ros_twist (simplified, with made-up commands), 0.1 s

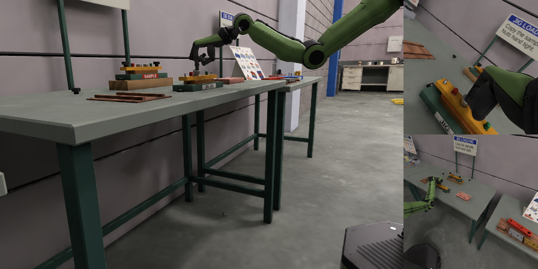R 724 -381 938, 31 -14 -94, 86 -39 34, 0, tips 21 43 81, 18 42 122, 6 43 75, -10 40 67. Base. Camera 968 636 944, -24 -94 -24, -97 25 -2

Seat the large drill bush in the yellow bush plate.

twist: {linear: {x: 0.000, y: 0.000, z: 0.000}, angular: {x: 0.00, y: 0.00, z: 0.00}}
gripper: {position: 0.000}
thumb: {thumb_x: 0.000, thumb_y: 0.000, thumb_z: 0.000}
index: {index_x: -0.001, index_y: 0.014, index_z: 0.002}
middle: {middle_x: 0.000, middle_y: 0.000, middle_z: 0.000}
ring: {ring_x: 0.000, ring_y: 0.000, ring_z: 0.000}
cmd_vel: {linear: {x: 0.000, y: 0.000}, angular: {z: 0.00}}
